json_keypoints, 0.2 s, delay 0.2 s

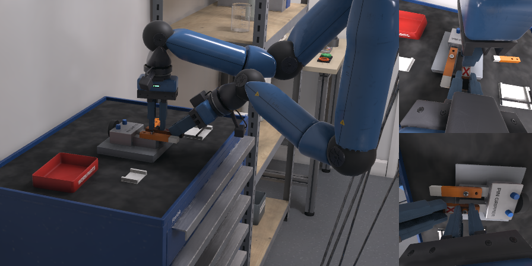R 577 32 69, 0 -1 -100, 97 22 0, 16. L 524 32 64, 79 -1 -62, -1 -100 0, 17. Base. Camera 19 1482 639, 28 -89 -35, -95 -31 4
{"right": {"points": [576.8, 32.9, 189.5, 559.1, 27.8, 69.5, 594.5, 35.9, 69.4]}, "left": {"points": [429.3, 32.6, 137.6, 523.7, 13.1, 63.8, 524.0, 50.2, 63.7]}, "base": [0.0, 0.0, 0.000]}

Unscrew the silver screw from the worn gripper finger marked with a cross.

{"right": {"points": [576.9, 31.8, 189.2, 562.5, 42.4, 69.1, 591.0, 20.0, 69.2]}, "left": {"points": [429.5, 32.7, 137.6, 523.9, 21.6, 63.6, 524.1, 41.8, 63.6]}, "base": [0.1, 0.0, 0.000]}
